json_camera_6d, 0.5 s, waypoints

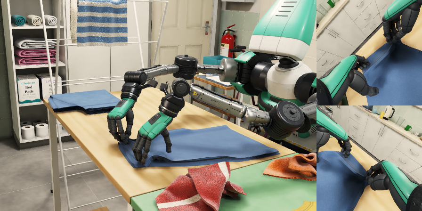R -107 112 1180, 17 98 10, -67 19 -72, 0, tips 19 52 120, 25 60 127, 4 52 123, -12 51 122, -28 53 109. L -12 146 1071, 14 92 38, 94 -24 25, 76, tips 15 -1 124, 21 -93 126, 4 -92 125, -13 -92 122, -28 -94 107. Base. Camera 478, 3 -96 -29
{"right": {"position": [-0.107, 0.112, 1.180], "rotation": [0.727, -0.053, -0.685, -0.665, 0.193, -0.721], "gripper": 0.000, "thumb": [0.019, 0.052, 0.120], "index": [0.025, 0.060, 0.127], "middle": [0.004, 0.052, 0.123], "ring": [-0.012, 0.051, 0.122], "little": [-0.028, 0.053, 0.109]}, "left": {"position": [-0.012, 0.146, 1.071], "rotation": [-0.324, -0.319, 0.890, 0.936, -0.244, 0.253], "gripper": 0.076, "thumb": [0.015, -0.001, 0.124], "index": [0.021, -0.093, 0.126], "middle": [0.004, -0.092, 0.125], "ring": [-0.013, -0.092, 0.122], "little": [-0.028, -0.094, 0.107]}, "base": [0.000, 0.000, 0.000]}

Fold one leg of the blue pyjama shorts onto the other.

{"right": {"position": [-0.107, 0.113, 1.181], "rotation": [0.727, -0.054, -0.685, -0.665, 0.194, -0.721], "gripper": 0.000, "thumb": [0.020, 0.075, 0.105], "index": [0.019, 0.036, 0.117], "middle": [0.005, 0.048, 0.121], "ring": [-0.013, 0.051, 0.122], "little": [-0.028, 0.053, 0.109]}, "left": {"position": [-0.022, 0.150, 1.066], "rotation": [-0.324, -0.320, 0.890, 0.935, -0.249, 0.251], "gripper": 0.076, "thumb": [0.015, -0.001, 0.124], "index": [0.021, -0.092, 0.125], "middle": [0.004, -0.093, 0.125], "ring": [-0.013, -0.093, 0.122], "little": [-0.028, -0.094, 0.107]}, "base": [0.000, 0.000, 0.000]}
